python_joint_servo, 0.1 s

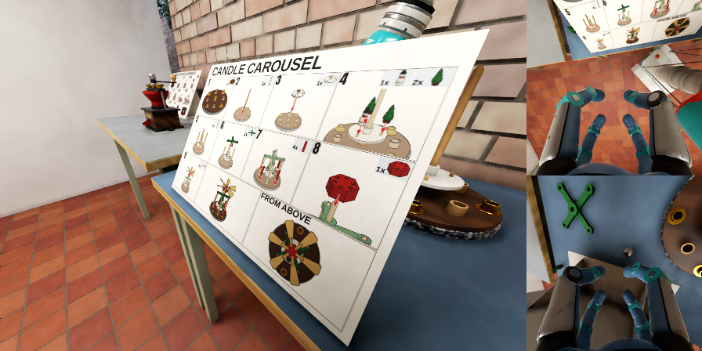R joints 93 48 -79 89 -80 64 42, 546 -92 953, 18 34 -92, -93 -25 -27, 39, tips 0 -26 123, 26 0 123, 0 26 123, -26 0 123. L joints 97 80 -51 131 -64 101 -13, 327 252 1097, 17 0 -99, 0 -100 0, 40, tips 0 27 123, 27 0 123, 0 -27 123, -27 0 123. Torso joints 384. Base. Head 8 27. Camera 168 13 1004, 88 13 -46, 14 -99 0
right.servo_j([1.621, 0.834, -1.381, 1.547, -1.392, 1.110, 0.731])
right.gripper.move(0.039)
right.move_thumb(0.000, -0.026, 0.123)
right.move_index(0.026, 0.000, 0.123)
right.move_middle(0.000, 0.026, 0.123)
right.move_ring(-0.026, 0.000, 0.123)
left.servo_j([1.686, 1.394, -0.888, 2.283, -1.117, 1.756, -0.218])
left.gripper.move(0.040)
left.move_thumb(0.000, 0.027, 0.123)
left.move_index(0.027, 0.000, 0.123)
left.move_middle(0.000, -0.027, 0.123)
left.move_ring(-0.027, 0.000, 0.123)
torso.move(0.384)
base.move(0.000, 0.000, 0.000)
head.move(0.143, 0.473)

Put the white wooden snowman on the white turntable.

right.servo_j([1.562, 0.757, -1.423, 1.496, -1.464, 1.045, 0.743])
left.servo_j([1.687, 1.393, -0.888, 2.283, -1.116, 1.756, -0.218])
left.move_thumb(0.000, 0.027, 0.124)
left.move_index(0.027, 0.000, 0.124)
left.move_middle(0.000, -0.027, 0.124)
left.move_ring(-0.027, 0.000, 0.124)
